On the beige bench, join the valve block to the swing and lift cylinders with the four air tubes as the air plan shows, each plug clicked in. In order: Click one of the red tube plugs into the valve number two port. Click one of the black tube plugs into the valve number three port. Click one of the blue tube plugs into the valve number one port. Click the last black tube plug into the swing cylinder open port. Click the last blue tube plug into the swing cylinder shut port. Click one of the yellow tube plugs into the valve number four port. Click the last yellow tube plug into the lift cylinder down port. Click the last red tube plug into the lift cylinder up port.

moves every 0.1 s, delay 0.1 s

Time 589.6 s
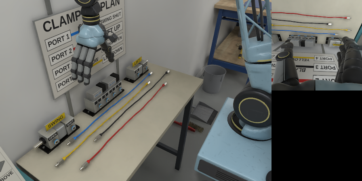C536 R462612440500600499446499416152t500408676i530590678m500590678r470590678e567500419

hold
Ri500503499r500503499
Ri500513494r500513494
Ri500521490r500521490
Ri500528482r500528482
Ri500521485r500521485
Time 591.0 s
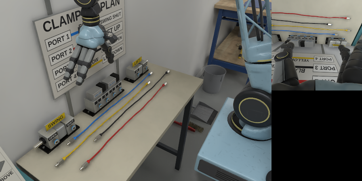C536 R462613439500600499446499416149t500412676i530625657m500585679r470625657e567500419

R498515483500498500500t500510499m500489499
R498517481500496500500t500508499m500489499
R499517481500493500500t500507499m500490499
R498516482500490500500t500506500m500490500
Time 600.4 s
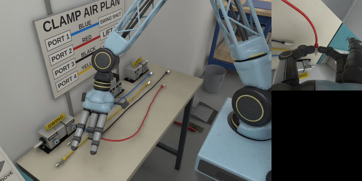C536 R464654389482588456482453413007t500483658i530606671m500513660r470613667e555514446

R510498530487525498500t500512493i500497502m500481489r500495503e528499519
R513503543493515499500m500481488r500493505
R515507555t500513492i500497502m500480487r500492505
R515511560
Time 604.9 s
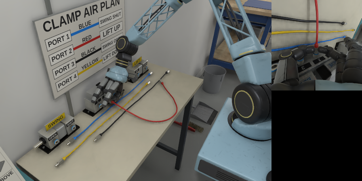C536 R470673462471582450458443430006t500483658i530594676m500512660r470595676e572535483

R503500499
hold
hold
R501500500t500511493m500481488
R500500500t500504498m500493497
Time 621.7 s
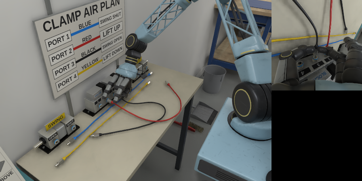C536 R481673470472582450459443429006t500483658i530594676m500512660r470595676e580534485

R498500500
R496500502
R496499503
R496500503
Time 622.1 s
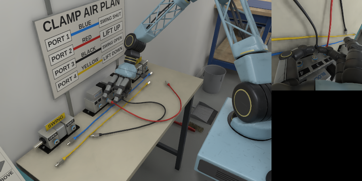C536 R480673470474582449461443428006t500483658i530594676m500512661r470595676e579535485

R496499504
R496499505
hold
Rt500514492m500475481
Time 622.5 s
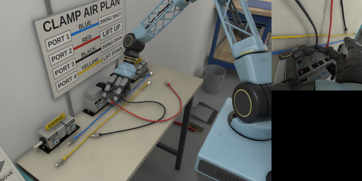C536 R480673470474582449461443428006t500483658i530594676m500512661r470595676e578535486

hold
R499499501
hold
hold
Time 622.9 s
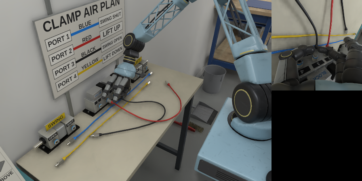C536 R480673471474582449461443428006t500483658i530594676m500512661r470595676e578535486

R497499503
R495499504
R494500504
R492500505
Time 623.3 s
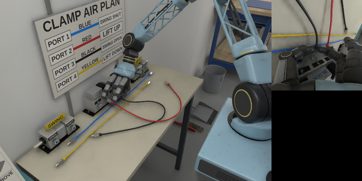C536 R479673471474582449461443428006t500483658i530594676m500512661r470595676e578536486

R491500507
R489500507t500515491m500476484
R491500506
hold
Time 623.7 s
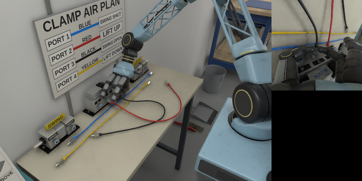C536 R477673472474582449460443428006t500483658i530594676m500512661r470595676e577536486

R497500501e497499498
R500500499e499498497
R502501497e500498498
R504501496
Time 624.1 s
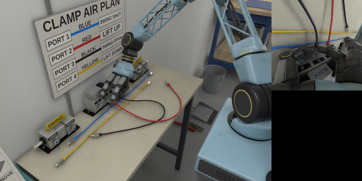C536 R477673473473582450460443428006t500483658i530594676m500512661r470595676e577536485

hold
hold
hold
R501500498t500508496m500487493
R500500500t500499500m500499500
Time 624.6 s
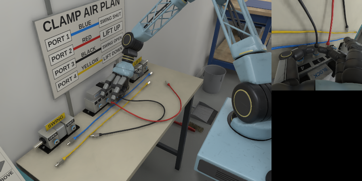C536 R477673473473582450460443428006t500483658i530594676m500512661r470595676e577535485

Rm500501500
Rt500499500
Rt500499500m500501500
Rt500498500m500501500
Rt500494500i500502499m500505500r500502499
Rt500490501i500514493m500511499r500515492
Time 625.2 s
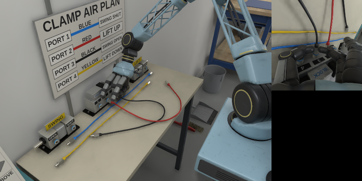C536 R477673473474582449461443428009t500481658i530594676m500514661r470595676e577536485

Rt500488500i500517491m500513499r500517491
Rt500489500i500521488m500509499r500517490
Rt500492500i500518488m500504500r500516489
Rt500496499i500513490r500513490
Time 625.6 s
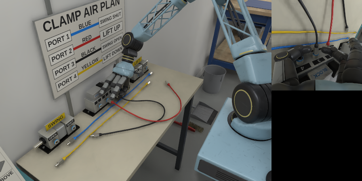C536 R477673472474582449461443428032t500471658i530611668m500525660r470610668e577536485

R502496502t500501499i500507494r500510492
R506490505t500504500i500504496
R516482510502498499500t500505500i500504496m500499500
R528477516506495498500
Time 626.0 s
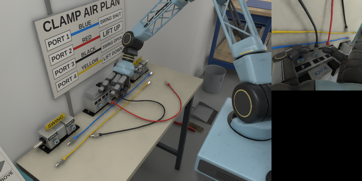C536 R478671473474582449461443428035t500468657i530622659m500526660r470623658e578535485

R533482523509492497500i500504496r500501499
R530494529510490496500i500503497
R519510533510490495500
R509522532510491495500
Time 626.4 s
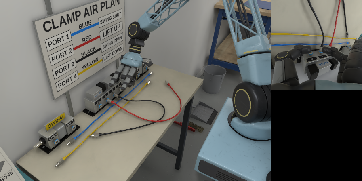C536 R491665482481588457467453419030t500472658i530621660m500525660r470624657e583527478

R501527525508493497500i500503497
R497526516
R497521509
R497514503i500503497
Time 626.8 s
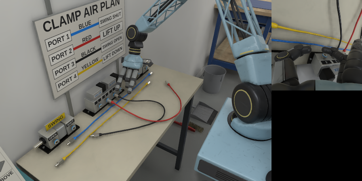C536 R493674493488592464473462412030t500472658i530620662m500525660r470624657e578532482

R498507501
Ri500503497
Ri500503497
R500500500i500503497
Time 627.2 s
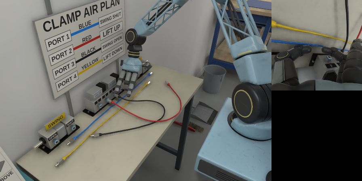C536 R492678494489593464473462411030t500472658i530618663m500525660r470624657e576534484

hold
R500502500501501500500
R499503501503503499500
R502503499503503499500i500506495
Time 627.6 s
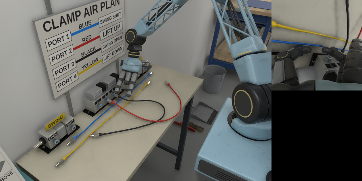C536 R492679494488593465472463411030t500472657i530616665m500525660r470624657e576534483

R507502496502502499500t500499501
R516501493
R523501490i500505496
R529501488499503500500i500505496
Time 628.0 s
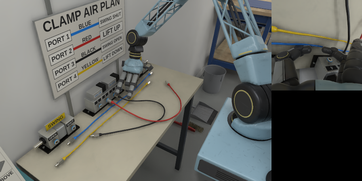C536 R494679493489594469469467411029t500473657i530618663m500525660r470624657e576531481

R532501487499506500500i500505496
R533501490499507500500i500504496
R533501495499508500500i500503497
R532502504499509500500
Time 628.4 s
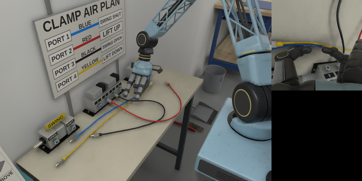C536 R506679489487594470464467413029t500473657i530623659m500525660r470624657e584526477

R530501512499510500500t500498502
R527501520499510500500
R523501526499509500500
R520502530499509500500
